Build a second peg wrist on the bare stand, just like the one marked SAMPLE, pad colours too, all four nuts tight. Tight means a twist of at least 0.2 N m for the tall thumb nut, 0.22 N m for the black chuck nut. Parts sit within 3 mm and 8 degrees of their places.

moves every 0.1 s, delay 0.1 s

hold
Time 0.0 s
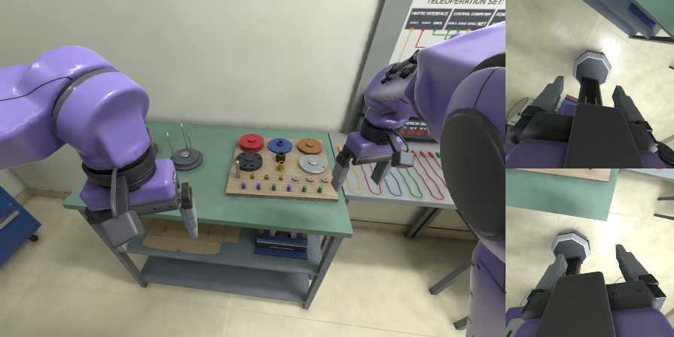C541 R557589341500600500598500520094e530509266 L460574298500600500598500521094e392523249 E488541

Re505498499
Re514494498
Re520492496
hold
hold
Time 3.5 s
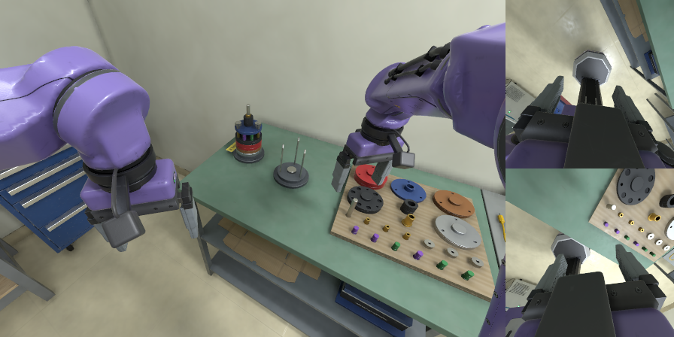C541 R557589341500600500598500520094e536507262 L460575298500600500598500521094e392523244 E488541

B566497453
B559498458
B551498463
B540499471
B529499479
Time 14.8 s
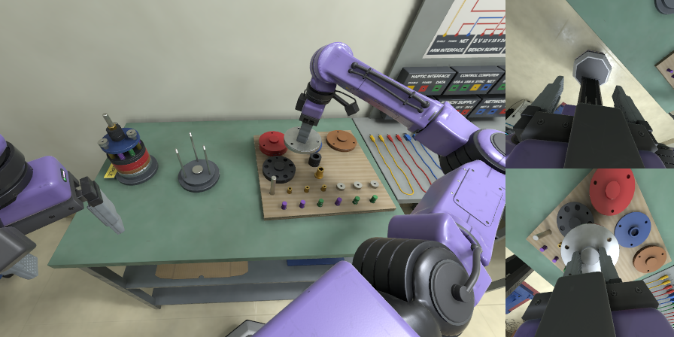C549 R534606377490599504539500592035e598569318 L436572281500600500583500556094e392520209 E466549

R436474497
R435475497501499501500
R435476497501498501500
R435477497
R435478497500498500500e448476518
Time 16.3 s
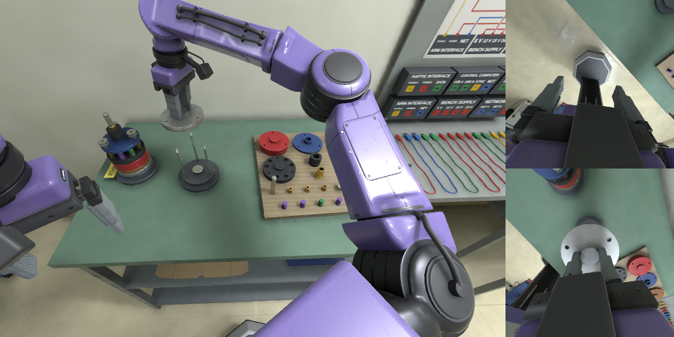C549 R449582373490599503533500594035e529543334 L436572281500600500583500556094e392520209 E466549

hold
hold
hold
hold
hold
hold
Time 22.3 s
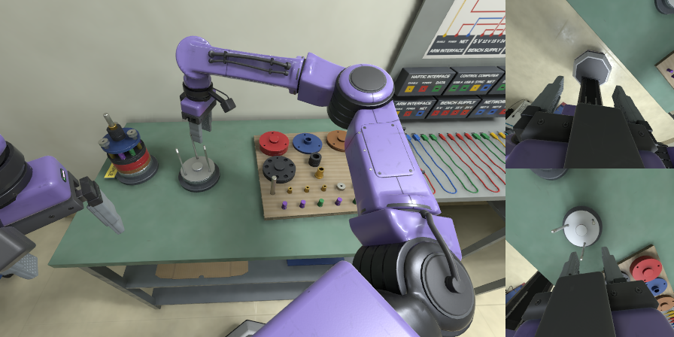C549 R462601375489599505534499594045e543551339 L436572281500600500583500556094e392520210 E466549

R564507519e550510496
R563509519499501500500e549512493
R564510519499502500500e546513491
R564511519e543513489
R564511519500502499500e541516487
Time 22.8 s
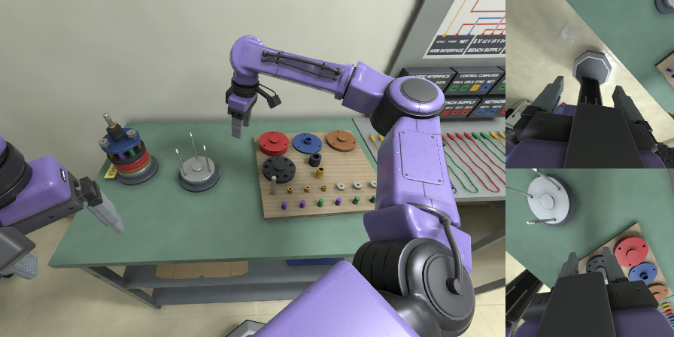C549 R490604383488599504537500593048e565555337 L436572281500600500583500556094e392520210 E466549

R563510519
R562511518
R562512518500501499500
R562513518500502499500
R562513519
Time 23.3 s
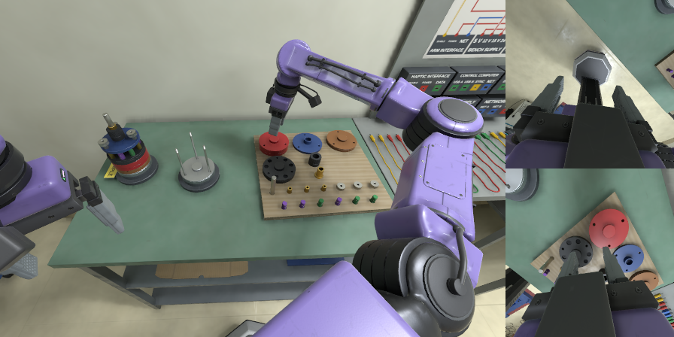C549 R515609391489599505538500592048e582561331 L436572281500600500583500556094e392520210 E466549

R562513519500502500500
R562514519
R562514518500502500500
R562515518
R561515518500502499500
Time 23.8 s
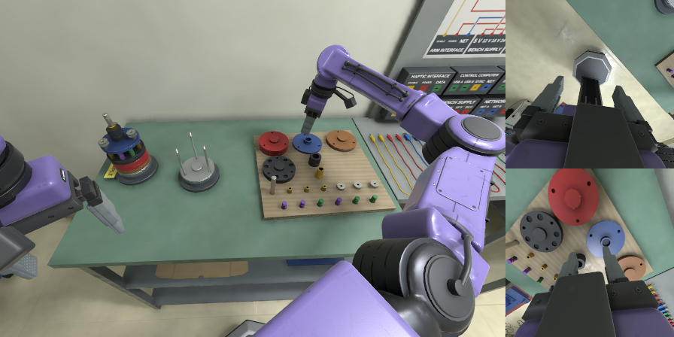C549 R542615399489599505540500591048e591566324 L436572281500600500583500556094e392520210 E466549

R561517518
R560517518500502499500
R558518517
R553517516
R543515513
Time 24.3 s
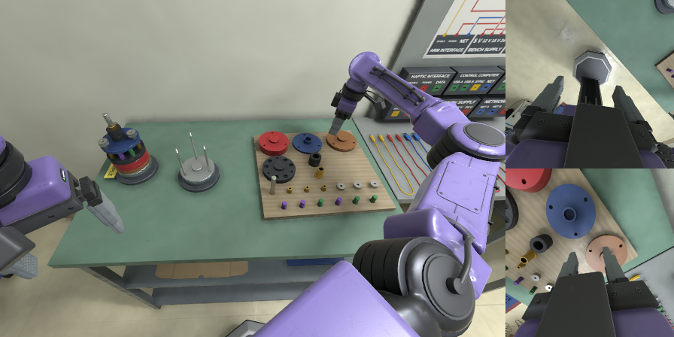C549 R571623407489599504543501590048e594568322 L436572281500600500583500556094e392520210 E466549

R530511509
R516506505
hold
hold
hold
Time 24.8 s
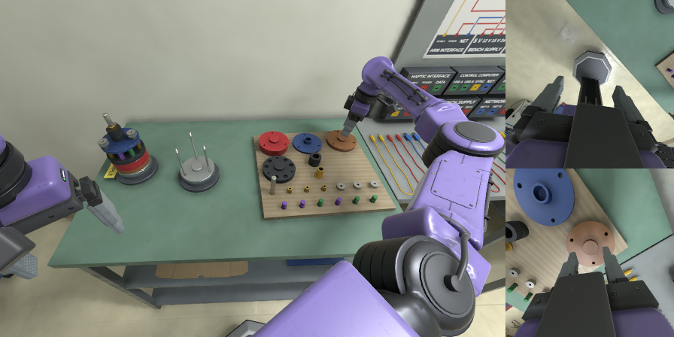C549 R582627410490599505543500590048e592569324 L436572281500600500583500556094e392520210 E466549

hold
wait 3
R500510500500501500500
R501521500
R501528500
R501525500
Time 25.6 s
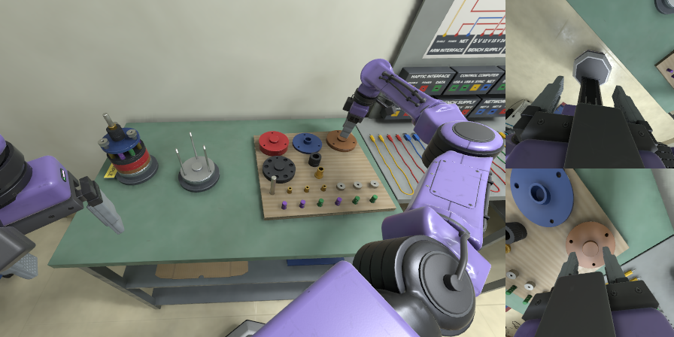C549 R582629411490599505543500590048e592569324 L436572281500600500583500556094e392520210 E466549

R500516500
hold
hold
hold
R500500499500501500478
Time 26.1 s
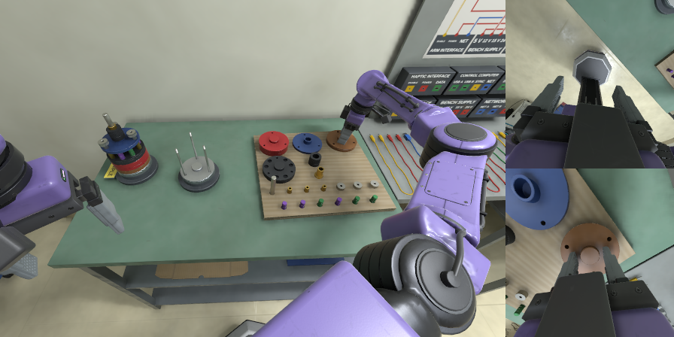C549 R582636411490599505543500590048e591570325 L436572281500600500583500556094e392520210 E466549

hold
hold
R500500500
R500498500
R497490499
R491480498
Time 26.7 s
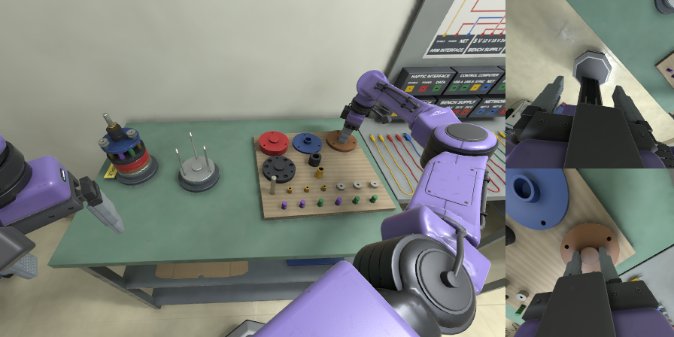C549 R582636410490599505544500590035e592570325 L436572281500600500583500556094e392520210 E466549

R476471493500499500500
R461467489
R449467485500498500500
R443469484
R440471483500498501500e499498503
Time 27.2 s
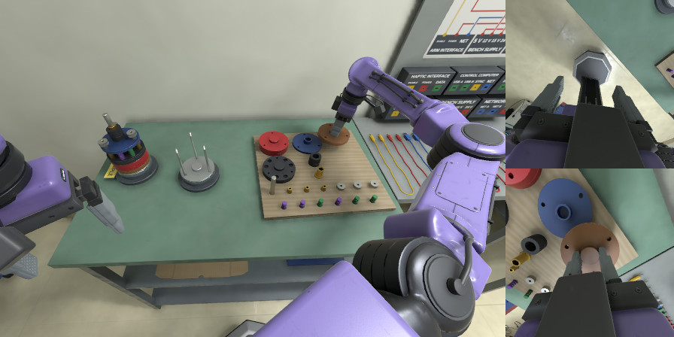C549 R568624407490599505543499590035e594569322 L436572281500600500583500556094e392520210 E466549

R439473482499498501500
R439475482
R438476482499498500500
R438476482500498500500
R437477482
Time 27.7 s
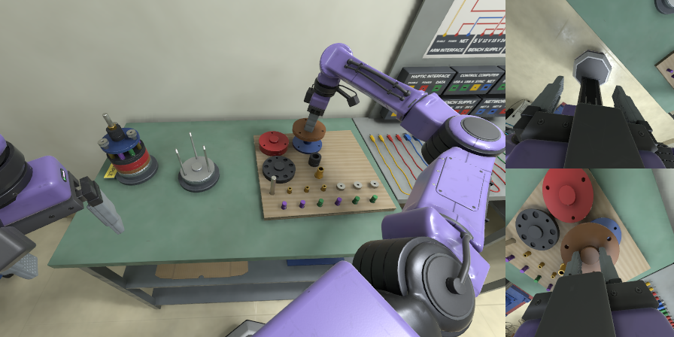C549 R542613399490599505541500591035e591566324 L436572281500600500583500556094e392520210 E466549

R438478481500498501500
R438479481
R438480481500498500500e473487515
R437481482500498500500
R437483482
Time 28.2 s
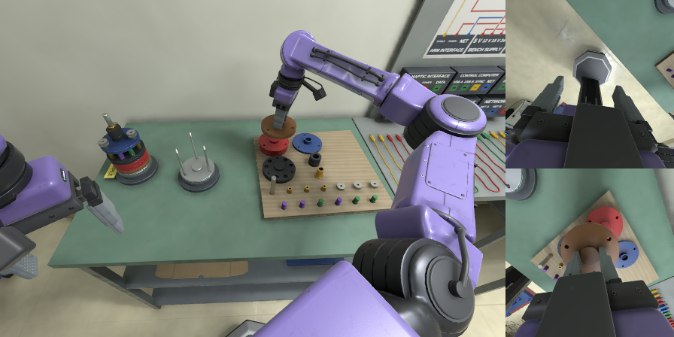C549 R517605392490599505539500592035e582560330 L436572281500600500583500556094e392520210 E466549

R437483482500498501500
R437483481
R437484481
R437485481500499500500e454486509
R436487482500498500500
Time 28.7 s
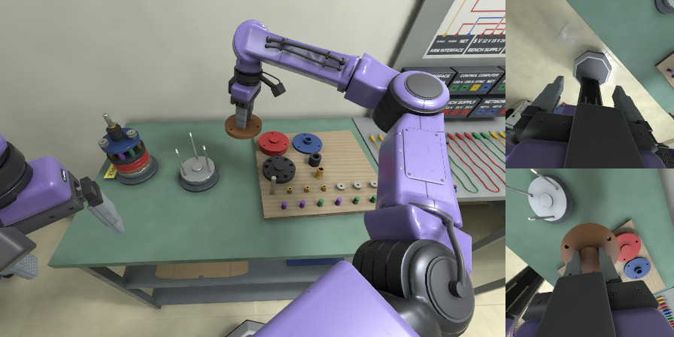C549 R489598384490599504537500593035e565552336 L436572281500600500583500556094e392520210 E466549

R436488482
R436490482500498501500
R439492482e449493498
R443494483501498501500e451498497
R454496486
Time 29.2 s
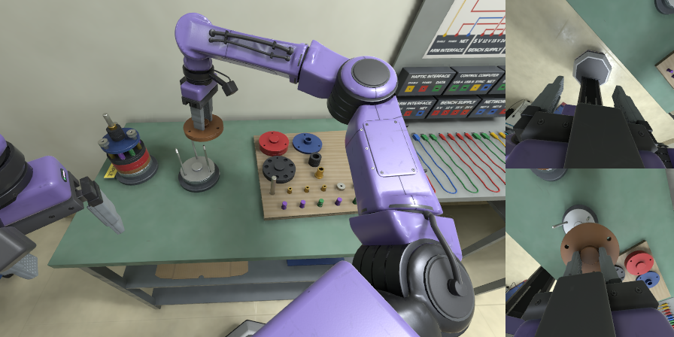C549 R459593375490599503534501594035e542547338 L436572281500600500583500556094e392520210 E466549

R467497490
R482498495
hold
hold
hold
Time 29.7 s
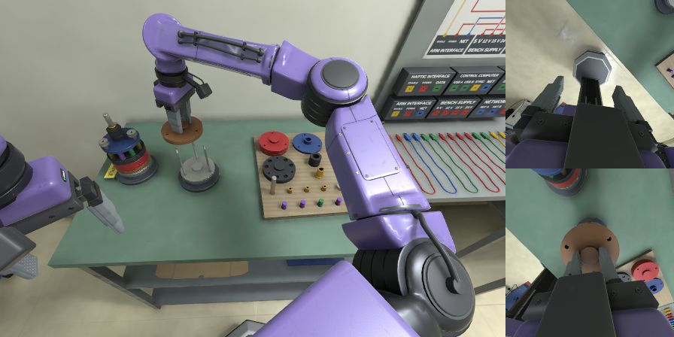C549 R448592372489599504533500594035e530547336 L436572281500600500583500556094e392520210 E466549

hold
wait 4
R505508498500501500500
R509516497
R510522497
R507521498500501500500
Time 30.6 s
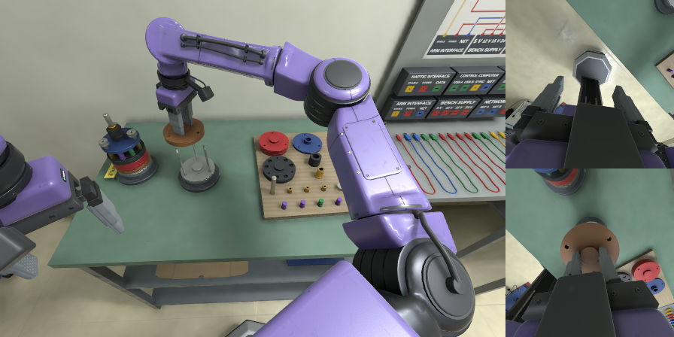C549 R449594372489599504534500594035e532547337 L436572281500600500583500556094e392520210 E466549

R503517499
R501513499
R500507499
hold
hold
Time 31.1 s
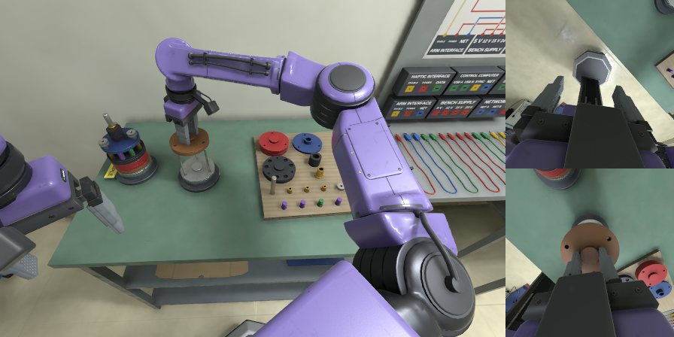C549 R451602371489599504535500594035e535550338 L436572281500600500583500556094e392520210 E466549

hold
hold
R500508500
R500518500e502510503
R501531500e502516505
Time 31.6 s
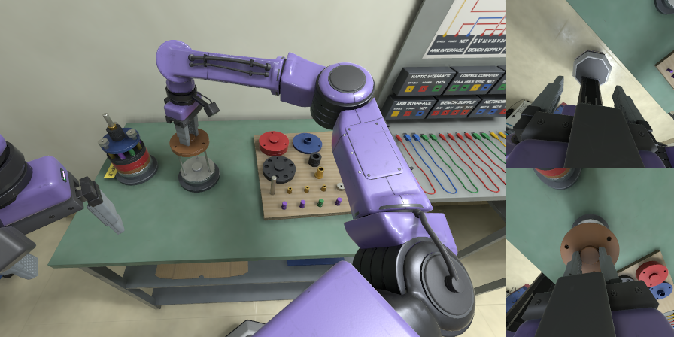C549 R451603371489599504535500594035e535550338 L436572281500600500583500556094e392520210 E466549

R500538500e502518505
R501542500e501519505
R500543499
R500538500
R500532500
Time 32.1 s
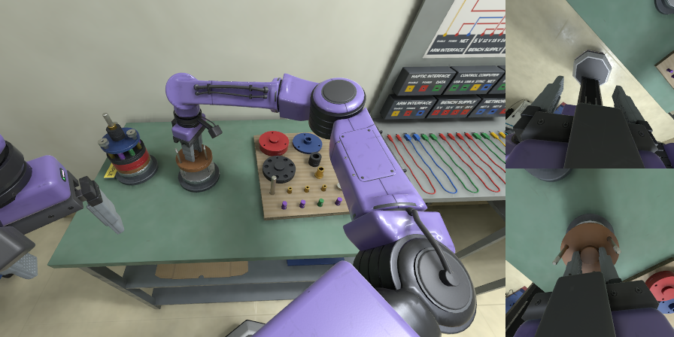C549 R451619371490599504535500594035e535557340 L436572281500600500583500556094e392520209 E466549

R501523500
R501515499
R500507499
hold
hold
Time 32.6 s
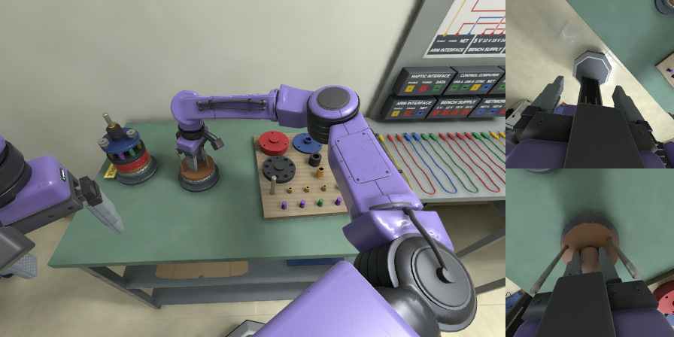C549 R451629371489599504535500594035e535561341 L436572281500600500583500556094e392520209 E466549

hold
R500500500500500500510
R501500500500500500509
hold
hold
R500498500
